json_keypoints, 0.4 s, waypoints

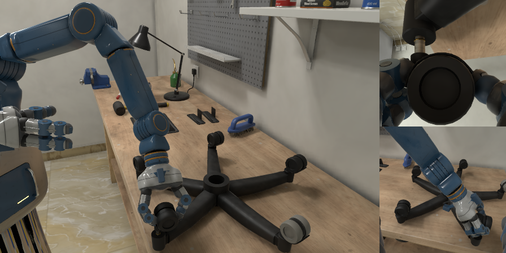R 419 -1 1224, 53 83 -17, 84 -54 -5, 115, tips 0 -72 116, 15 70 117, -15 70 117. L 620 85 990, 42 -52 -74, 79 61 2, 41, tips 0 31 115, 16 -33 117, -16 -31 117. Camera 883 -385 1447, -36 84 -40, 92 39 -1
{"right": {"points": [355.7, -100.8, 1244.2, 362.8, 35.6, 1227.5, 475.6, -37.5, 1220.9], "thumb": [0.0, -71.6, 115.8], "index": [15.3, 70.4, 117.4], "middle": [-15.3, 70.4, 117.4]}, "left": {"points": [569.2, 147.1, 1079.6, 644.1, 103.8, 991.1, 596.2, 66.6, 989.6], "thumb": [0.0, 31.2, 114.7], "index": [15.6, -33.0, 117.0], "middle": [-15.5, -31.2, 116.8]}}

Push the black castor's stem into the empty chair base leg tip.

{"right": {"points": [355.5, -100.6, 1244.2, 362.6, 35.8, 1227.6, 475.4, -37.2, 1220.9]}, "left": {"points": [566.1, 150.7, 1073.7, 637.9, 100.5, 988.5, 601.6, 72.2, 987.1], "thumb": [0.0, 6.7, 102.3], "index": [11.6, -7.4, 105.0], "middle": [-11.2, -8.6, 105.9]}}
